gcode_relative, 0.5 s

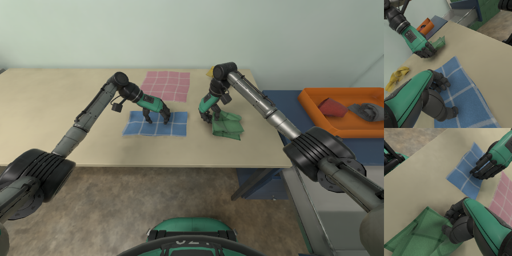R 548 -96 809, -1 -43 -90, -1 90 -43, 8, tips 16 36 123, 21 60 125, 4 59 125, -13 61 122, -29 64 110. L 549 155 795, 0 0 -100, 0 100 0, 51, tips 15 -14 125, 21 -80 125, 4 -79 125, -13 -80 122, -27 -82 109. Base. Head 0 45. Camera 134 0 1284, 61 0 -79, 0 -100 0

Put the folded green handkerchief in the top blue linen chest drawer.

T1 G91 G1 X0.6 Y3.7 Z2.5 A0.0 B0.0 C0.0 S24.1
T1 M100 (thumb) -0.3 -0.2 0.4
T1 M100 (index) 0.3 0.4 -0.2
T1 M100 (middle) -0.3 2.9 -0.4
T1 M100 (ring) 0.0 1.2 -0.1
T1 M100 (little) 0.3 2.1 -0.3
T2 G91 G1 X0.0 Y0.0 Z0.0 A0.0 B0.0 C0.0 S52.3
